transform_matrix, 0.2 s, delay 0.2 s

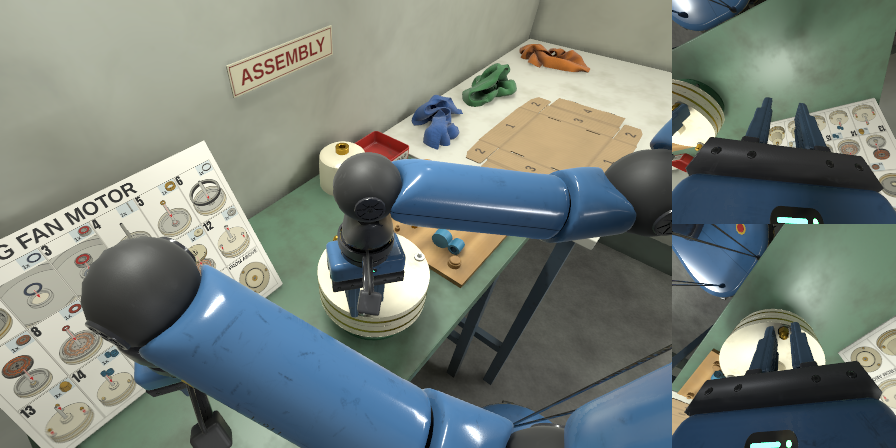R 410 120 122, 0 0 -100, 58 81 0, 21. L 440 340 176, 13 -7 -99, 50 87 0, 34. Base. Camera 198 372 618, 51 -49 -71, -72 -70 -3
right matrix: -0.815 0.580 0.000 0.410 0.580 0.815 0.003 0.120 0.002 0.003 -1.000 0.122; gripper: 0.021
left matrix: -0.857 0.499 0.127 0.440 0.494 0.866 -0.074 0.340 -0.147 0.000 -0.989 0.176; gripper: 0.034
base: 0.000 0.000 0.000

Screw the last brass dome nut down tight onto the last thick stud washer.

right matrix: -0.981 0.195 -0.002 0.409 0.195 0.981 0.003 0.119 0.002 0.003 -1.000 0.144; gripper: 0.025
